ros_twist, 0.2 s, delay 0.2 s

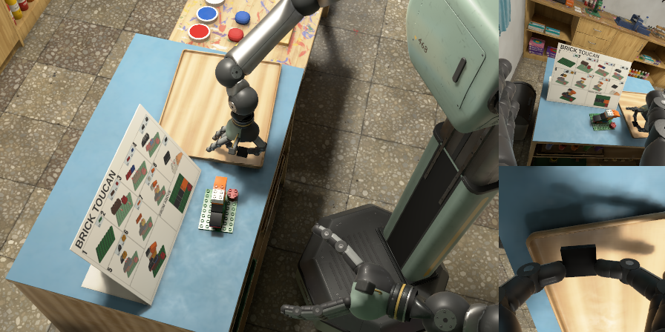R 445 -261 829, 0 0 -100, 84 -55 0, 25, tips 0 -24 129, 23 94 136, 0 19 131, -23 90 139. L 510 287 1266, 70 -67 -25, -61 -74 26, 126, tips 0 76 145, 23 -74 147, 0 -74 147, -23 -74 147. Base. Camera 733 586 2166, -18 -50 -85, -95 32 2

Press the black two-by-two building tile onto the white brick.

right_twist: {linear: {x: 0.035, y: 0.043, z: 0.079}, angular: {x: 0.52, y: -0.28, z: 0.03}}
right_gripper: {position: 0.010}
right_thumb: {thumb_x: 0.000, thumb_y: 0.000, thumb_z: 0.000}
right_index: {index_x: 0.000, index_y: -0.007, index_z: 0.007}
right_middle: {middle_x: 0.000, middle_y: 0.000, middle_z: 0.000}
right_ring: {ring_x: 0.000, ring_y: 0.000, ring_z: 0.000}
left_twist: {linear: {x: -0.003, y: -0.002, z: 0.002}, angular: {x: 0.00, y: 0.00, z: 0.00}}
left_gripper: {position: 0.126}
left_thumb: {thumb_x: 0.000, thumb_y: 0.000, thumb_z: 0.000}
left_index: {index_x: 0.000, index_y: 0.000, index_z: 0.000}
left_middle: {middle_x: 0.000, middle_y: 0.000, middle_z: 0.000}
left_ring: {ring_x: 0.000, ring_y: 0.000, ring_z: 0.000}
cmd_vel: {linear: {x: 0.000, y: 0.000}, angular: {z: 0.00}}
